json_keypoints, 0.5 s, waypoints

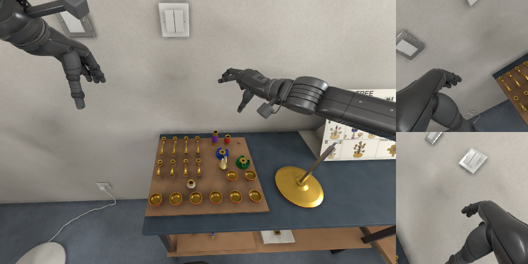R 584 -160 296, 54 30 -78, 64 46 62, 96, tips 15 -12 123, 23 106 124, 6 106 125, -10 40 66, -21 39 60. L 481 216 387, 0 0 -100, -100 0 0, 96, tips 15 12 123, 21 -106 124, 4 -106 125, -13 -107 122, -28 -104 102. Base. Head -5 39. Camera 117 -7 582, 72 -6 -69, -8 -100 1
{"right": {"points": [518.6, -196.2, 390.3, 546.9, -186.5, 260.4, 620.6, -133.1, 332.3], "thumb": [15.1, -12.3, 123.0], "index": [23.3, 105.5, 124.3], "middle": [5.9, 106.2, 125.3], "ring": [-9.8, 40.5, 65.8], "little": [-21.5, 38.9, 60.0]}, "left": {"points": [481.9, 216.1, 507.5, 423.3, 216.1, 387.7, 539.3, 216.0, 387.2], "thumb": [15.0, 12.0, 123.1], "index": [21.1, -105.6, 124.2], "middle": [4.0, -106.2, 125.3], "ring": [-12.6, -106.9, 121.5], "little": [-28.1, -104.4, 102.2]}, "base": [0.0, 0.0, 0.000], "head": [-0.082, 0.687]}

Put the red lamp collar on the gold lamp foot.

{"right": {"points": [518.0, -241.5, 333.1, 480.6, -189.2, 216.4, 594.5, -187.3, 238.3], "thumb": [14.9, -11.9, 123.1], "ring": [-9.8, 40.6, 65.8], "little": [-20.8, 38.8, 60.2]}, "left": {"points": [482.0, 216.0, 507.8, 423.5, 215.9, 388.0, 539.5, 215.9, 387.6]}, "base": [-0.1, 0.0, 0.000]}
